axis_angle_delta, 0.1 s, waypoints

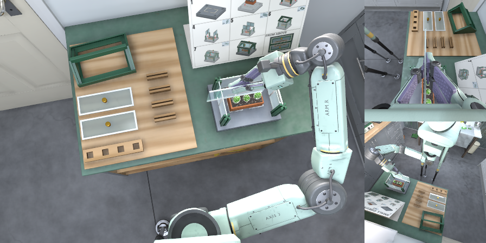R 613 -158 261, -7 69 -72, 99 11 1, 2. Base. Camera 354 26 1035, 22 -2 -98, -7 -100 1

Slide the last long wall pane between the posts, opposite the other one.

position: -2.3 -3.8 -1.0; rotation: 0.81 0.50 0.30 1.4; gripper: 0.0
base: 0.0 0.0 0.0
